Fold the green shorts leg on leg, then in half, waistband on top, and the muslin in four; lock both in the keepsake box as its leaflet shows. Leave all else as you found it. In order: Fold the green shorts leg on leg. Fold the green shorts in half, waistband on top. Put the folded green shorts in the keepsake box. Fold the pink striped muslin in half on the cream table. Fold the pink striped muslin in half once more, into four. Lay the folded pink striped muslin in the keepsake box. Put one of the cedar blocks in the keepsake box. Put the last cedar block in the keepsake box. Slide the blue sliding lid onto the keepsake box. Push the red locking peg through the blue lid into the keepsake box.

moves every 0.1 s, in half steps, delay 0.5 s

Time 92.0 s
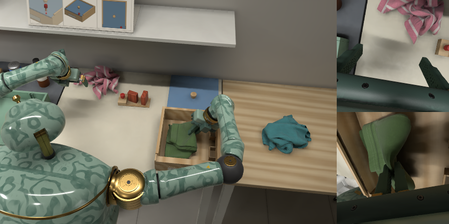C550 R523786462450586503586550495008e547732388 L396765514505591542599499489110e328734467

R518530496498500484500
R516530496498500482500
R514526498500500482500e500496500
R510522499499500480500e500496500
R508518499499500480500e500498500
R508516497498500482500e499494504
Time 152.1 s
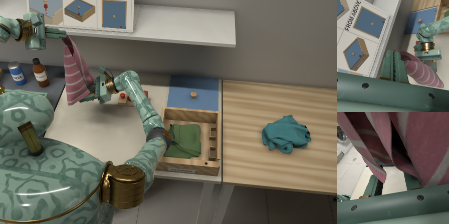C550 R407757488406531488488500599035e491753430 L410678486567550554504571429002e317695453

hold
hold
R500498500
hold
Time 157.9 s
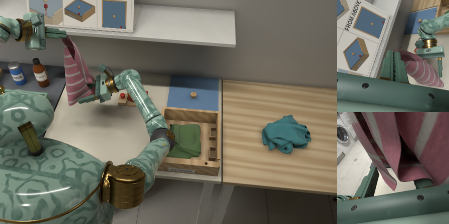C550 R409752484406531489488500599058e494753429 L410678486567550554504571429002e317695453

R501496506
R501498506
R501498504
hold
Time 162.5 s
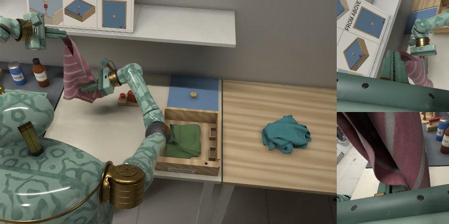C550 R411751492406531489488500599002e490748432 L410678486567550554504571429002e317695453

R528490484505504489500 L497508494491490495500
R528490486505504489500 L495508495491488495500
R528490486506506487500 L495508495491488495500
R528488484506506487500e541484489 L495508495491486495500
R530488484504506487500 L495508495489486493500
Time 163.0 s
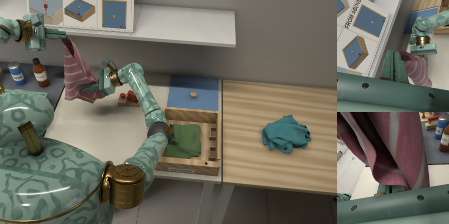C550 R412751491406534490490499599002e493748432 L410679486566551555507569428002e317695453

R532486484504506487500 L493510495489486493500
R532486484506506487500 L493510493489486493500
R532486482506506487500 L495510491489486493500
R532486482506506485500 L495512491489484493500
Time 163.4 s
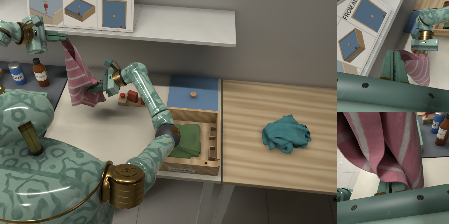C550 R418749488409542496493496600002e500747429 L409681485564552557516564425002e316694452

R534486483506506485500 L495514493487484494500
R532484484506506485500 L493512493487484492500
R532484482508508485500 L493512491487484492500
R530484482508508483500 L492512489489482491500
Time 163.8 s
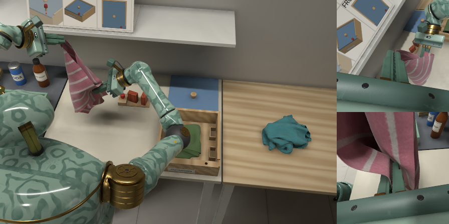C550 R425746485414550502497492600002e509743426 L408683484560553560527557422002e315693451

R530484482508508483500 L492514489487482494500
R530482482506506485500 L493516491487484494500
R530482482506506485500 L493516491487484492500
R526482482506508483500 L492514489487482492500
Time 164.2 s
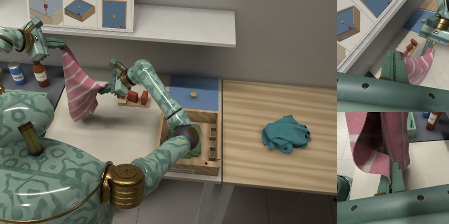C550 R432743481420559508501488599002e516739423 L407686483556556561539548421002e314691450

R526482482506508481500 L492514489487482492500
R526482480504508481500 L492516489487482492500
R526480482504508483500 L492516489489480493500
R526480482504508483500 L492516489491480493500
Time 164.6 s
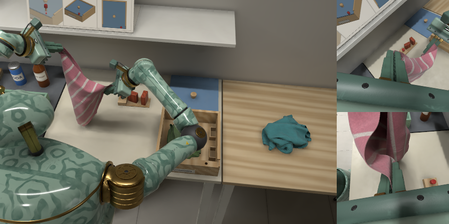C550 R439740478428567516505482598002e522734420 L405689481551558563551538423002e313689449

R524480481504506481500 L492516487491480493500
R524482481504506481500 L490516487491480493500
R522480483504508481500 L490516487491480493500
R522482483504508483500 L492516487491480493500
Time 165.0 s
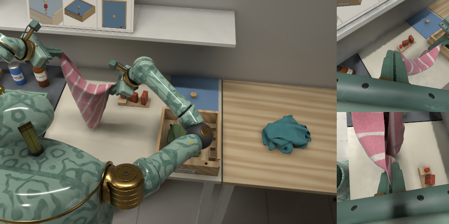C550 R444737474438575523508477597002e526727417 L404693479547561564563527427002e312688448

R522480483504506483500 L492516487491480493500
R520482483504506483500 L492516487491480495500
R518480485504506483500 L492518487491482495500
R518482485504508483500 L492516487491482493500
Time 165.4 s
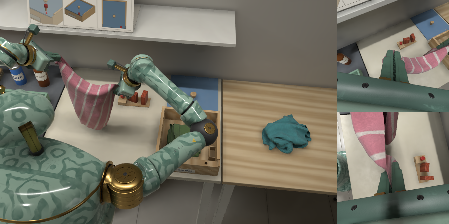C550 R450733471450582528510473596002e529720415 L402697477540564566574519436002e312685446

R518480484502508484500 L492516489491482493500
R516482484502506486500 L492514487491484495500
R514482486504506485500 L492516487493484495500
R515482488504506485500 L492516487493484495500
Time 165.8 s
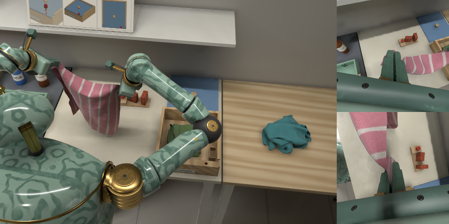C550 R454729467461586533511469594002e530713414 L401700474533566567584512447002e313681445

R513482488502506488500 L494514489493484495500
R510484487502504488500 L494512489493484495500
R511484489502504488500 L494514489493486495500
R509484489502506488500 L492512487493486495500
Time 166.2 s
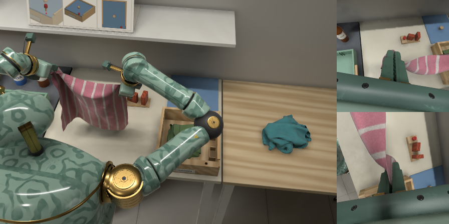C550 R458725464473589537512465593002e531706412 L399704472528569567590505457002e313679444

R507486489502506488500 L492512489494488497500
R507486489503504490500 L495510491494490497500
L497506494
L499502496500496498500
